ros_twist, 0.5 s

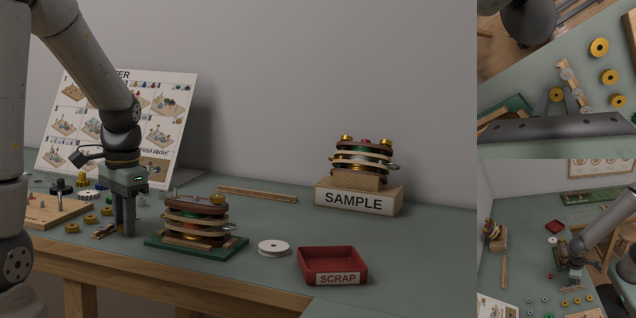R 384 27 18, -1 0 -100, 40 92 0, 26. Camera -512 -651 435, 87 42 -25, 44 -90 1

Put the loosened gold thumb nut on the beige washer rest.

twist: {linear: {x: 0.000, y: 0.000, z: -0.005}, angular: {x: 0.00, y: 0.00, z: -0.02}}
gripper: {position: 0.036}
